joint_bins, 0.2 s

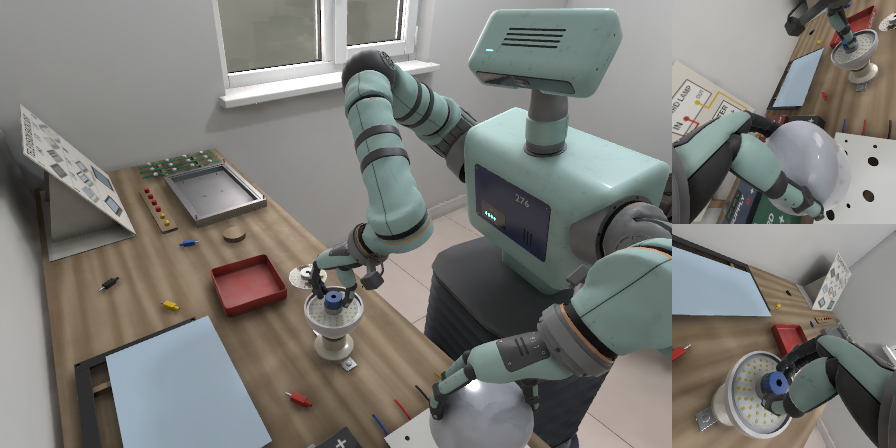R joints 140 22 -109 91 -111 107 -74, 504 17 127, 0 0 -100, 59 -81 0, 32, tips 13 17 104, 18 62 105, 3 62 105. L joints 35 83 13 128 121 -103 57, 448 299 192, 0 0 -100, -91 41 0, 81, tips 14 13 102, 18 -89 104, 4 -89 106. Torso joints 143. Base. Camera 696 475 591, -33 -77 -54, -92 39 0

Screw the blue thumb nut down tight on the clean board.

128 152 132 168 104 82 102 102 128 128 128 128 128 128 128 128 128 128 128 128 128 128 128 128 236 128 128 128 128 128 128 128 128 128 128 128 128 128
